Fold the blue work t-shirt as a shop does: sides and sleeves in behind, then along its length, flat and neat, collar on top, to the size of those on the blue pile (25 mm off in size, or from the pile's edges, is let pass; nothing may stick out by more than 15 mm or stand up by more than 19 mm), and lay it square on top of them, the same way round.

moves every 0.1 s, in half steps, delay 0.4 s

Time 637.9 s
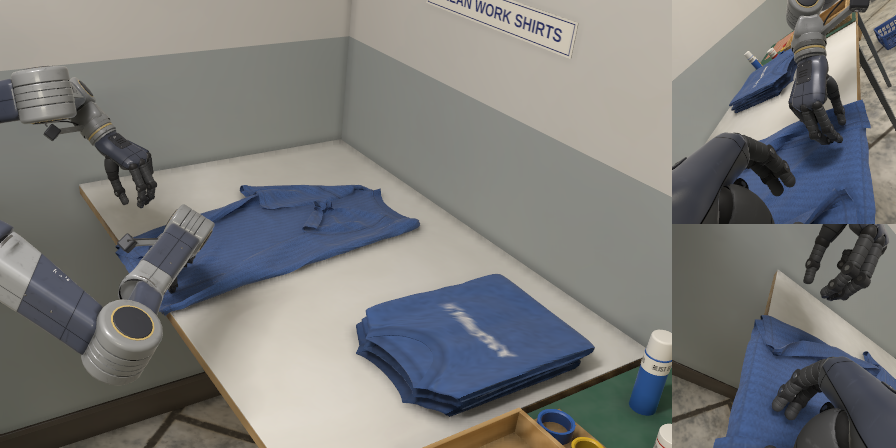C529 R433718582494599516467483593031t515524624i524570625m506570625r490540566l479539560e438676475 L409695618519598491412521543032t515477624i524430625m506430625r490460566l478460560e386623569

R496500504
R494500508
R493500510t501499501
R493500510
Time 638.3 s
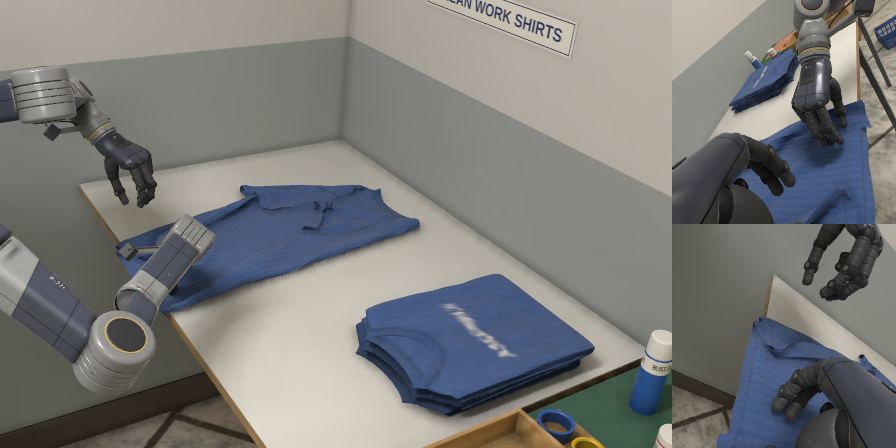C529 R433720582493598520467479592031t514524624i524570625m506570625r490540566l479539560e435680473 L409694618519598491412521543032t515477624i524430625m506430625r490460566l478460560e386623569

R493500510
R494502508
R494502508t501500500
R493502510
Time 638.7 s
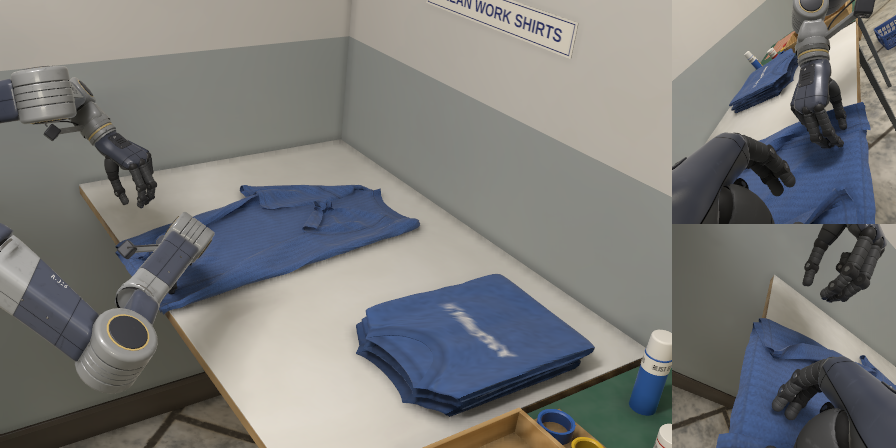C529 R433720584493598519467480592032t514524624i524570625m506570625r490540566l479539560e436679475 L409695618519598491412521543032t515477624i524430625m506430625r490460566l478460560e386623569

R493502510
R493502510
R493502510
R493502510t501501500e504496507
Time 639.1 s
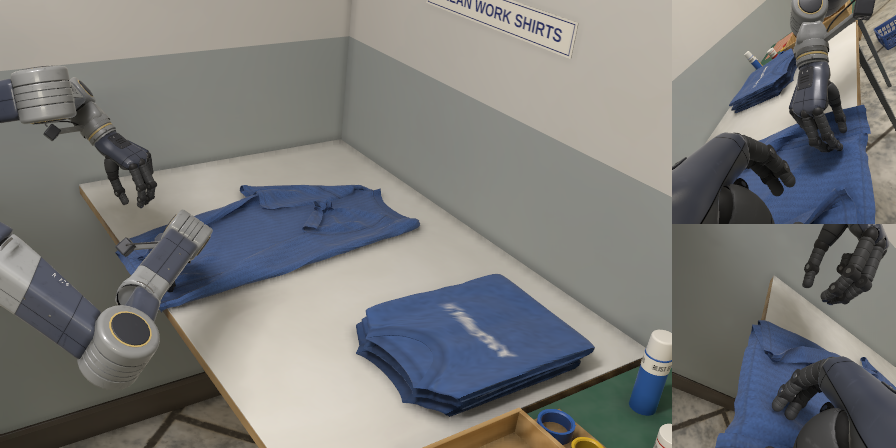C529 R432719586493598519467480592032t515523625i524570625m506570625r490540566l479539560e436679476 L409695618519598491412521543032t515477624i524430625m506430625r490460566l478460560e386623569

R493502510
R493502510
R493502510
R493500510
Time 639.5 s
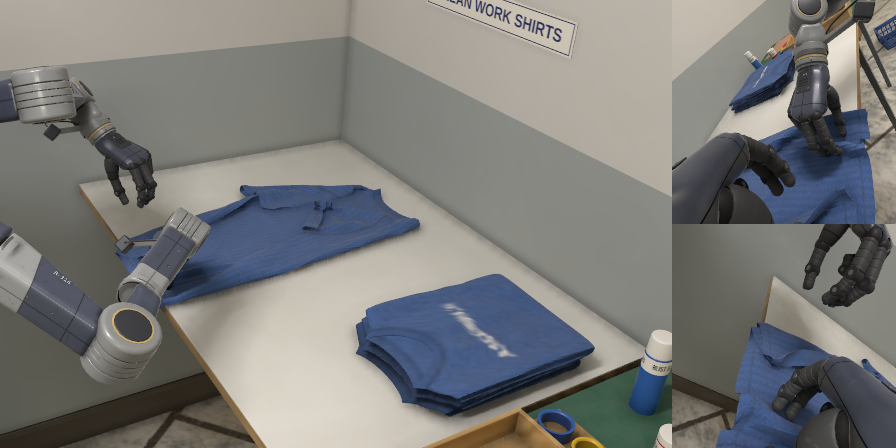C529 R431719588493598519467480592032t515523625i524570625m506570625r490540566l479539560e437679478 L409695618519598491412521543032t515477624i524430625m506430625r490460566l478460560e386623569

R493500510
R494502508
R494502505t500500499
hold
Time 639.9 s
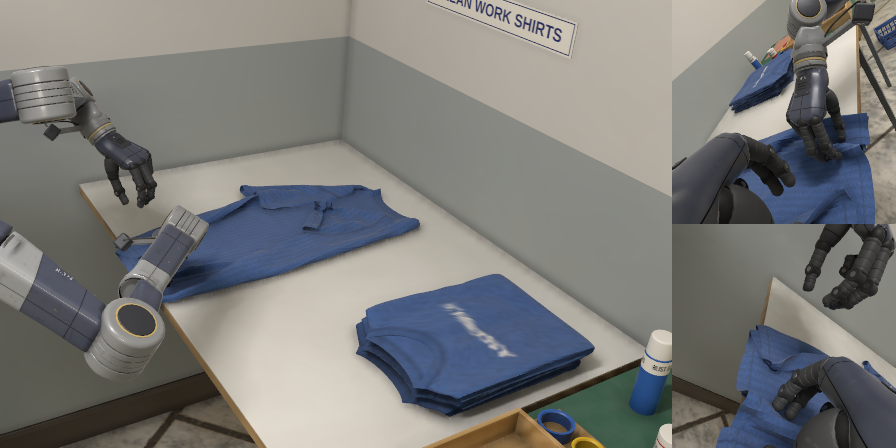C529 R430720590493598519467480592031t515524625i524570625m506570625r490540566l479539560e437678480 L409695618519598491412521543032t515477624i524430625m506430625r490460566l478460560e386623569

Rt499499500
hold
hold
hold
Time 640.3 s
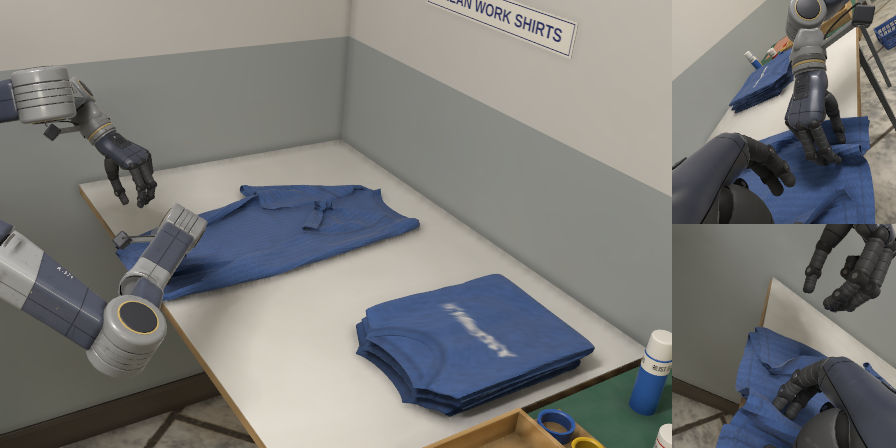C529 R429720591493598519467480592031t516524624i524570625m506570625r490540566l479539560e438678481 L409694619519598491412521543032t515477624i524430625m506430625r490460566l478460560e386623569

hold
R499500499
R502500496
R503500492503500500500
R503500489t500498500
R503500489503500500500
R503500489t500497501
R503500489501500501500
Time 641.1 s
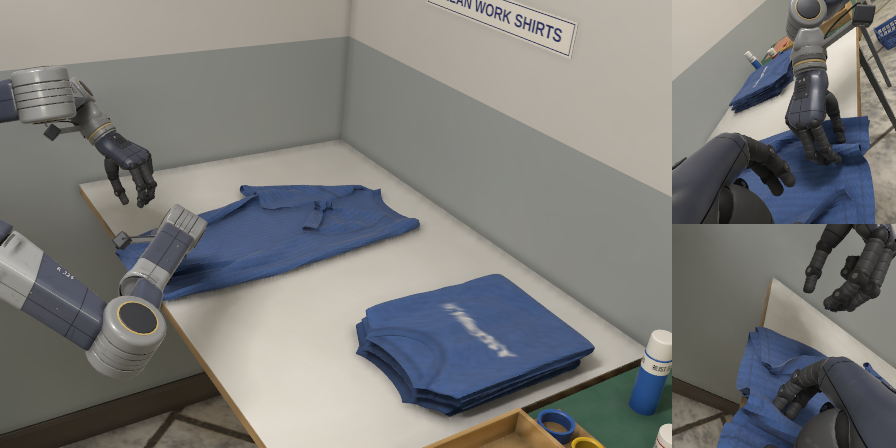C529 R429720591493598519467479592030t515525624i524570625m506570625r490540566l479539560e437678481 L409695619519598491412521543032t515477624i524430625m506430625r490460566l478460560e386623569

R502500490501500501500t500497501
R503500489503500500500
R505500490503500500500t500496500
R505500490
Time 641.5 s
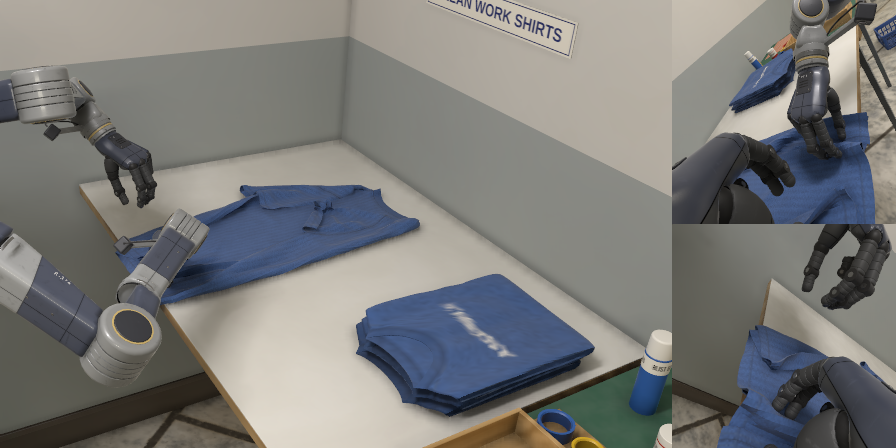C529 R430719588493597521467478592031t515525624i524570625m506570625r490540566l479539560e436680478 L409695619519598491412521543032t515477624i524430625m506430625r490460566l478460560e386623569

R505502490501500501500
R503500489t500496501 L499500501
R503500489503500500500 L497498506
R503500489503500500500 L495498510
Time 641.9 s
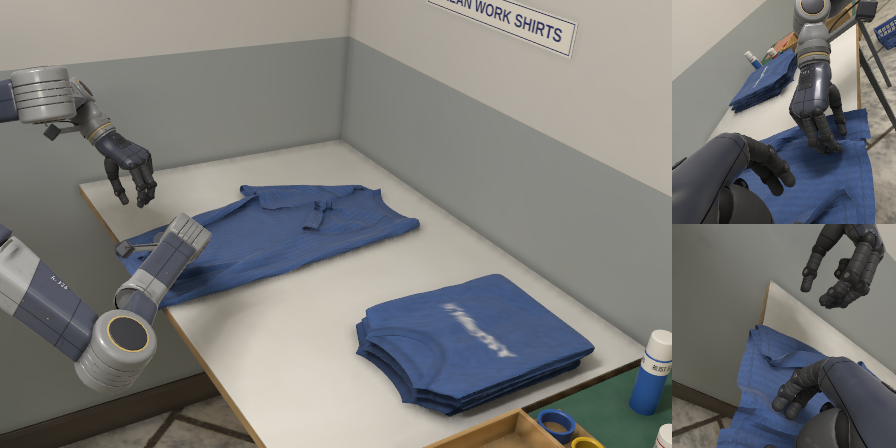C529 R431719586492597523467476591031t515524624i524570625m506570625r490540566l479539560e435681476 L409694619519598491412521543032t515477624i524430625m506430625r490460566l478460560e386623569

R505502490e497500491 L494498511
R505502490503500500500e497500491 L494498514501498501500
R503502489 L494498517
R502500490 L494496517500498500500
